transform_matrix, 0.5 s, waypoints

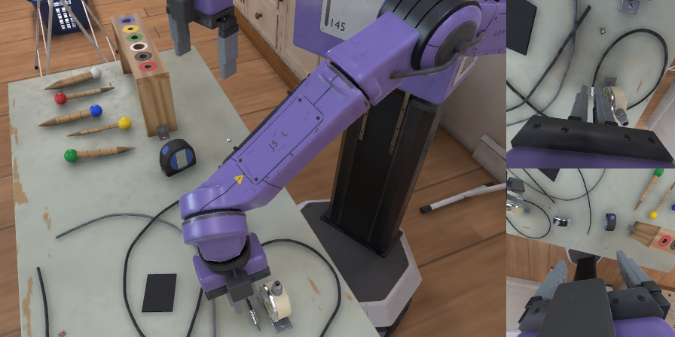R 399 -144 296, 0 0 -100, 0 -100 0, 94. L 580 97 45, -11 12 -99, -86 48 16, 15. Base. Camera 834 335 681, -54 -46 -71, -65 76 0
right matrix: 1.000 -0.002 0.000 0.399 -0.002 -1.000 0.000 -0.144 0.000 0.000 -1.000 0.296; gripper: 0.094
left matrix: -0.497 -0.861 -0.111 0.580 -0.866 0.484 0.124 0.097 -0.053 0.158 -0.986 0.045; gripper: 0.015
base: 0.000 0.000 0.000

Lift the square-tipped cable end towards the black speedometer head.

right matrix: 1.000 -0.001 0.001 0.399 -0.001 -1.000 0.000 -0.144 0.001 0.000 -1.000 0.296
left matrix: -0.465 -0.878 -0.116 0.571 -0.884 0.452 0.119 0.103 -0.053 0.158 -0.986 0.018
